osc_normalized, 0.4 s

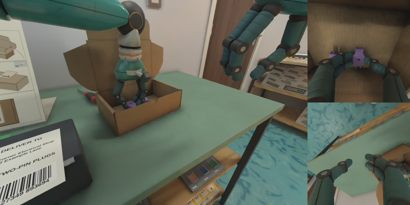R 397 -207 167, 20 8 -98, -1 100 8, 30, tips 0 -24 145, 12 23 146, -12 23 147. L 570 23 25, 11 8 -99, -52 85 1, 25, tips 0 21 145, 12 -21 146, -12 -21 146. Base. Head -7 28. Camera 194 -11 220, 88 -10 -47, -12 -99 0

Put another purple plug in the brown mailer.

[0.000, 0.000, 0.000, 0.000, 0.000, 0.000, 0.53, 0.000, 0.000, 0.000, 0.000, 0.000, 0.000, 0.000, 0.000, 0.000, -0.005, 0.001, -0.002, 0.000, 0.000, 0.000, 0.48, 0.000, 0.073, 0.015, 0.000, -0.067, 0.008, 0.000, -0.061, 0.008, 0.000, 0.000, 0.000, 0.000, 0.000]
